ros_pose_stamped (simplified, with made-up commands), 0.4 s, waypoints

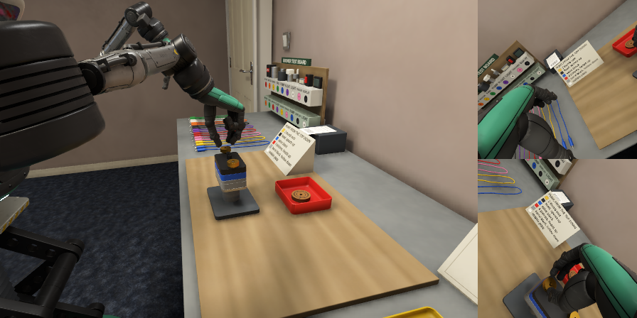R 563 63 962, 1 -1 -100, 92 40 0, 18, tips 15 31 124, 23 64 125, 6 64 124, -10 40 66, -22 39 59. L 489 325 1067, 0 0 -100, -100 0 0, 96, tips 15 12 123, 21 -106 124, 4 -106 125, -12 -107 122, -28 -104 102. Camera 472 -537 1165, 19 90 -39, 98 -22 -3
right_pose: {position: {x: 0.5632, y: 0.0632, z: 0.9620}, orientation: {x: 0.548, y: 0.837, z: -0.001, w: 0.006}}
right_gripper: {position: 0.0179}
right_thumb: {thumb_x: 0.0149, thumb_y: 0.0309, thumb_z: 0.1238}
right_index: {index_x: 0.0233, index_y: 0.0637, index_z: 0.1248}
right_middle: {middle_x: 0.0064, middle_y: 0.0638, middle_z: 0.1243}
right_ring: {ring_x: -0.0097, ring_y: 0.0401, ring_z: 0.0657}
right_little: {little_x: -0.0216, little_y: 0.0387, little_z: 0.0592}
left_pose: {position: {x: 0.4891, y: 0.3248, z: 1.0673}, orientation: {x: 0.707, y: -0.707, z: 0.000, w: 0.001}}
left_gripper: {position: 0.0960}
left_thumb: {thumb_x: 0.0151, thumb_y: 0.0120, thumb_z: 0.1231}
left_index: {index_x: 0.0211, index_y: -0.1057, index_z: 0.1242}
left_middle: {middle_x: 0.0040, middle_y: -0.1062, middle_z: 0.1253}
left_ring: {ring_x: -0.0125, ring_y: -0.1069, ring_z: 0.1215}
left_little: {little_x: -0.0281, little_y: -0.1044, little_z: 0.1022}

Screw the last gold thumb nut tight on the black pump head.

right_pose: {position: {x: 0.5630, y: 0.0642, z: 0.9617}, orientation: {x: 0.160, y: 0.987, z: -0.001, w: 0.006}}
right_gripper: {position: 0.0073}
right_thumb: {thumb_x: 0.0154, thumb_y: 0.0369, thumb_z: 0.1234}
right_index: {index_x: 0.0235, index_y: 0.0584, index_z: 0.1248}
right_middle: {middle_x: 0.0064, middle_y: 0.0576, middle_z: 0.1244}
right_ring: {ring_x: -0.0098, ring_y: 0.0406, ring_z: 0.0659}
right_little: {little_x: -0.0209, little_y: 0.0382, little_z: 0.0585}
left_pose: {position: {x: 0.4889, y: 0.3251, z: 1.0672}, orientation: {x: 0.707, y: -0.707, z: 0.000, w: 0.001}}
